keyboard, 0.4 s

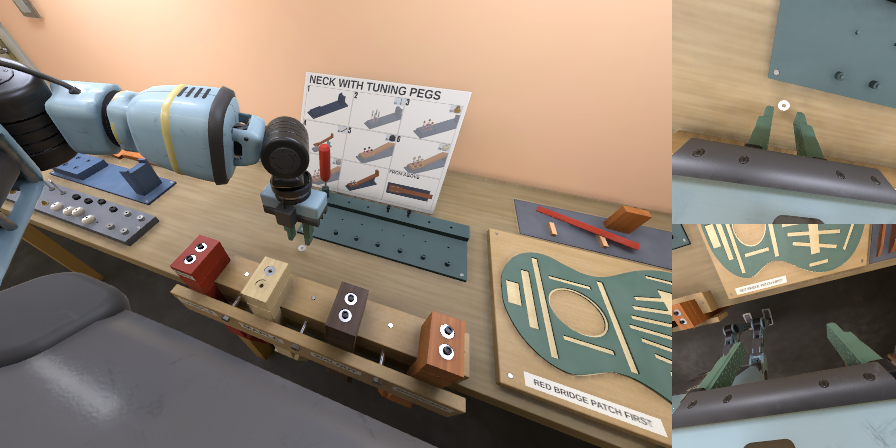R 404 146 -38, 0 100 0, 94 0 -34, 110. L -76 403 327, -1 100 0, 94 1 -34, 29. Base. Head 20 48. Camera 448, 0 74 67, 100 0 0

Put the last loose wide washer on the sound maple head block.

L> f8
